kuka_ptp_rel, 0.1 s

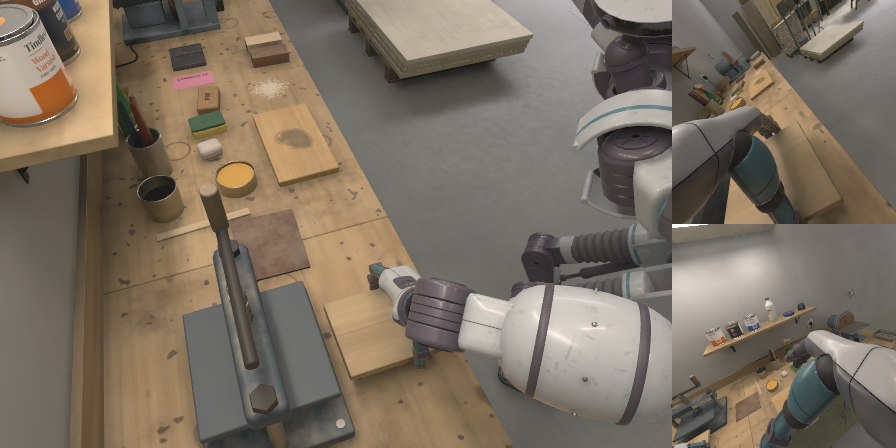R joints 142 43 -38 118 -85 90 -82, 501 -35 1449, 3 74 -67, 100 3 8, 119, tips 21 -14 152, 30 130 154, 6 130 155. L joints 100 124 -72 120 132 -55 -61, 391 589 943, 5 2 -100, -71 70 -3, 119, tips 23 26 145, 30 -139 149, 6 -138 150. Torso joints 312. Camera 278 1019 1708, 31 -58 -75, -89 -45 -3

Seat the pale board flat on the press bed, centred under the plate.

L: PTP_REL {A1 -0.16, A2 -1.03, A3 0.24, A4 -1.48, A5 -0.01, A6 -0.47, A7 -0.26}
